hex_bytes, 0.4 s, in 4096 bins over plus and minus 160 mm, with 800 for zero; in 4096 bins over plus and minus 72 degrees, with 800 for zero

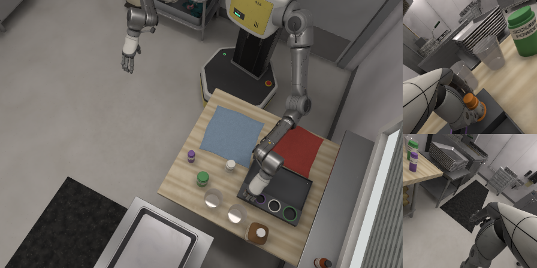R -283 1367 934, 0 100 0, -38 0 -92, 104, tips 9 -10 133, 25 112 135, 6 113 135, -11 113 131. L 302 1514 290, -1 99 -11, 59 9 80, 18, tips 15 -32 134, 26 -69 136, 7 -62 135, -11 -61 131. Base. Camera 1578, 4 93 37, 100 -4 0

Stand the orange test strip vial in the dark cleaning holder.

8008008008008008000008008008008008008008008008008008008007F07E675D800800800CAC80F89082281378B81C7FF7D28038007E6800800800800
